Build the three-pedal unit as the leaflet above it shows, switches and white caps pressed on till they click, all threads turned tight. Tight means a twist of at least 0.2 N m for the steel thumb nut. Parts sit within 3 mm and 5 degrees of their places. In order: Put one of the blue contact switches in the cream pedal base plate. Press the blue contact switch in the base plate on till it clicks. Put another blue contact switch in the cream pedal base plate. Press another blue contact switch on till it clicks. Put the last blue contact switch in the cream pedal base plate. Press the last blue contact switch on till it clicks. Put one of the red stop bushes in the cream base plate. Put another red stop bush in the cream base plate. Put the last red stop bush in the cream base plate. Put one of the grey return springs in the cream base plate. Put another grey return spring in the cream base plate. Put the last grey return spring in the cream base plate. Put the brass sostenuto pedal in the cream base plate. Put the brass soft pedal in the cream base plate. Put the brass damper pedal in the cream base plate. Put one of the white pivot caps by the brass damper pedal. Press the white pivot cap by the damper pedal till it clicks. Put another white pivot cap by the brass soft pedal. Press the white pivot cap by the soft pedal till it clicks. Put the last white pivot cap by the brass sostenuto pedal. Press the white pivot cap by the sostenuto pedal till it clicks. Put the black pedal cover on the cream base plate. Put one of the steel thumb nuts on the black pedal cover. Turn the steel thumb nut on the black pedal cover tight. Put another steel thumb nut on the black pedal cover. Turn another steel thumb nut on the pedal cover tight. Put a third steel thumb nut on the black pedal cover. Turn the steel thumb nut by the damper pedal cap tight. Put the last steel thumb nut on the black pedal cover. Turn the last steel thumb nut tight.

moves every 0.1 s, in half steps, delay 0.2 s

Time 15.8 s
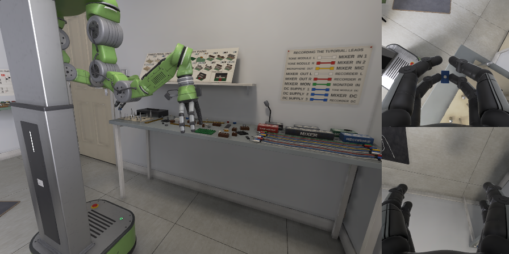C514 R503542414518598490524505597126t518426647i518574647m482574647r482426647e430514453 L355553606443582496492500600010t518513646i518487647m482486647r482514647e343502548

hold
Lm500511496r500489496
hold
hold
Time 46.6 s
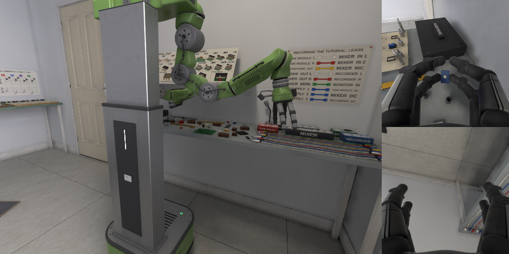C514 R597542429518598490523505597126t518426647i518574647m482574647r482426647e524513467 L456553651437547562570500571009t518516644i518490644m482486646r482514646e441518557

Lt500481490i500525483m500538476r500462476 B497507500
Lt500489494i500516491m500530483r500471484 B498506500
Lt500496498i500507497m500521490r500479490 B498504501
Lt500503501i500497502m500512496r500489496 B498503501
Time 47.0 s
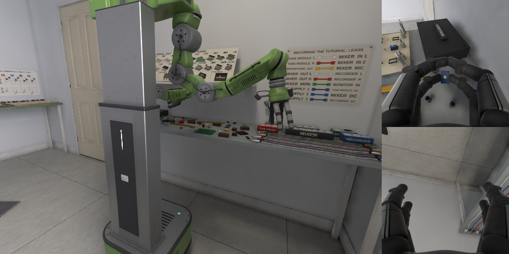C514 R594542428518598491523505597126t518426647i518574647m482574647r482426647e521513467 L453553651437547562571500571000t518508642i518498640m482487645r482512645e438518557

Lt500509503i500489505m500503500r500498500
Lm500503499r500497499
Lt500498499i500502499m500514494r500487495 B500501499
Lt500483492i500522487m500529484r500471485 B499503500
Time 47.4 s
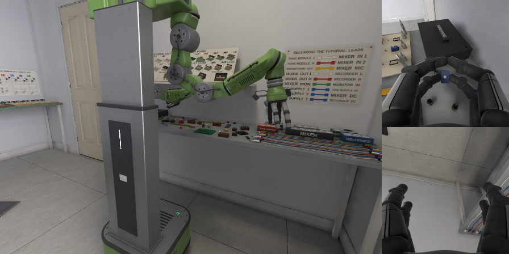C514 R592542429518598491523505597126t518426647i518574647m482574647r482426647e519513467 L451553651437547562570500571001t518512643i518495642m482486646r482514646e436518557

Lt500474486i500534476m500539474r500461474 B498505500
Lt500481489i500525482m500538475r500462475 B497506500
Lt500489494i500515491m500530483r500470483 B496507500
Lt500496498i500507497m500521490r500479490 B496508500
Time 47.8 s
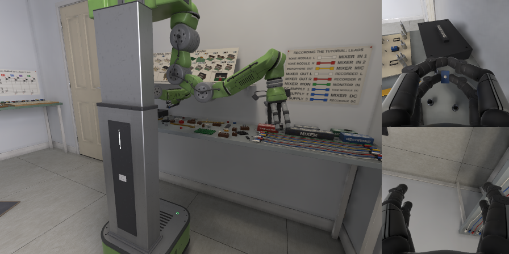C514 R591542429518598490523505597126t518426647i518574647m482574647r482426647e518513467 L450553651437547562570500571000t518508642i518498640m482487646r482513646e435518557

Lt500503501i500497502m500512495r500488495 B496509500
Lt500509503i500489505m500503499r500497499 B496509500
Lr500497499 B496509500
Lt500498500i500502499m500514495r500487495 B496509500
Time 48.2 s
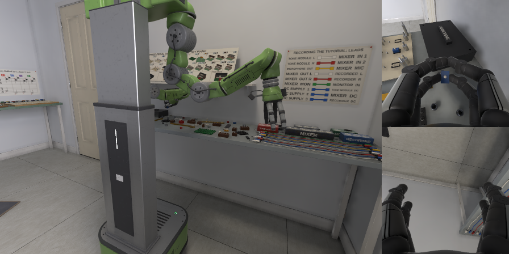C514 R587542428518598491523505597126t518426647i518574647m482574647r482426647e514513467 L446553651437547562570500571000t518509642i518497641m482487646r482513646e431518557

Lt500483492i500522487m500529485r500472485 B495509500
Lt500474486i500534477m500539475r500461475 B495509500
Lt500481490i500525483r500462476 B496508500
Lt500489494i500515491m500529483r500470483 B497507500
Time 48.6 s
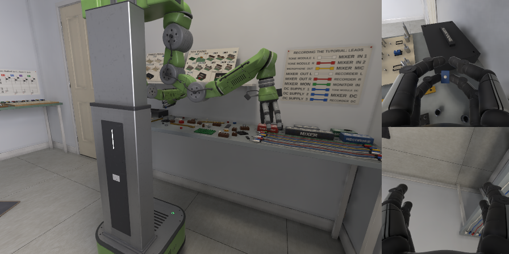C514 R583542429518598490523505597126t518426647i518574647m482574647r482426647e510513467 L442553651437547562570500571000t518509642i518496641m482487646r482514646e427518557

Lt500496498i500506497m500521490r500479490 B497506500
Lt500503501i500497502m500512496r500488496 B498505500
Lt500509503i500489505m500503499r500497499 B499503500
Lm500503499 B499502500
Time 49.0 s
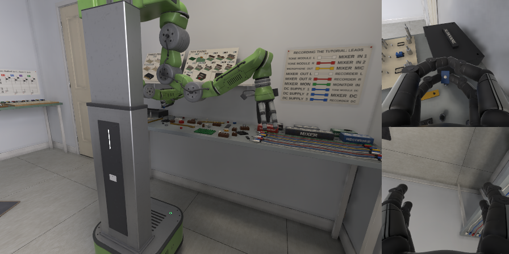C514 R579542429518598491523505597126t518426647i518574647m482574647r482426647e506513467 L438553651437547562570500571000t518509642i518498640m482487646r482513646e424518557

Lt500497498i500504498m500515493r500485493
Lt500482491i500523486m500530483r500470483 B499501500
Lt500474486i500533477m500539474r500461474 B499502500
Lt500483491i500523484m500537477r500463477 B498504500
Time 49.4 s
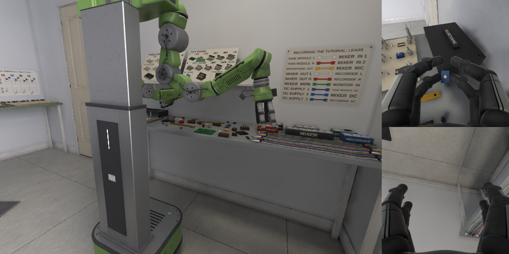C514 R578542429518598490523505597126t518426647i518574647m482574647r482426647e505513467 L437553651437547562570500571011t518516645i518489644m482486646r482514646e422518557

Lt500490495i500514492m500529484r500471484 B498506500
Lt500497499i500506498m500520491r500480491 B497507500
Lt500504501i500496502m500511496r500489496 B497507500
Lt500509503i500489505m500503499r500497499 B496508500
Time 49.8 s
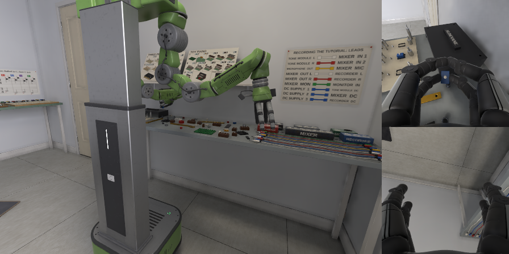C514 R577542429518598491523505597126t518426647i518574647m482574647r482426647e503513467 L436553651437547562570500571000t518508641i518498640m482487645r482513645e421518557

Lt500508503m500503499r500497499 B496509500
Lt500497499i500504498m500515494r500485494 B495509500
Lt500482492i500524486m500530484r500470484 B495509500
Lt500474486i500534477m500539474r500461475 B496510500
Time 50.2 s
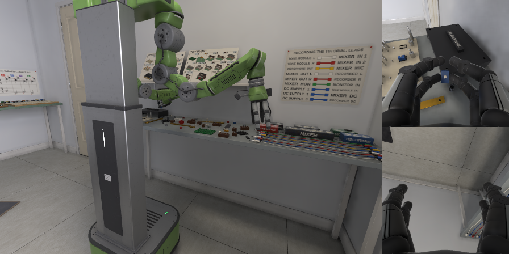C514 R573542429518598491523505597126t518426647i518574647m482574647r482426647e500513467 L432553651437547562570500571010t518516644i518490644m482486646r482514646e417518557

Lt500482490i500524484m500537476r500463477 B496509500
Lt500490494i500514492m500529484r500471484 B496508500
Lt500497498i500505498m500520491r500480491 B496507500
Lt500504501i500496502m500511496r500489496 B497507500
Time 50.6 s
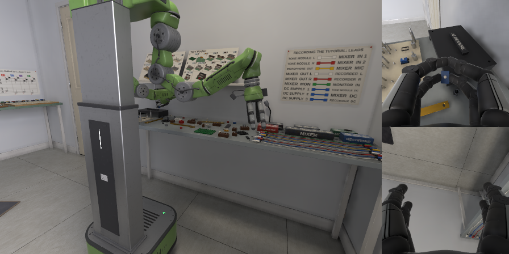C514 R568542429518598491523505597126t518426647i518574647m482574647r482426647e495513467 L427553651437547562570500571000t518508642i518499640m482487645r482513645e412518557

Lt500509503i500488505m500503499r500497499 B498506500
Lr500497499 B498504500
Lt500496499i500503499m500515494r500485494 B499502500
Lt500481492i500524487m500530484r500470484
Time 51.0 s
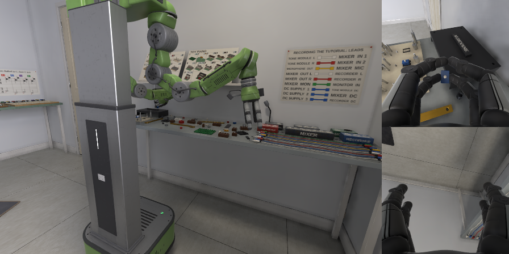C514 R565542429518598491523505597126t518426647i518574647m482574647r482426647e492513467 L424553651437547562570500571002t518513643i518495642m482486646r482514646e409518557

Lt500474486i500534477m500539474r500461474 B499501500
Lt500482489i500526482r500462475 B499502500
Lt500488493i500518489m500532481r500468481 B498503500
Lt500494497i500509495m500524488r500476488 B498505500
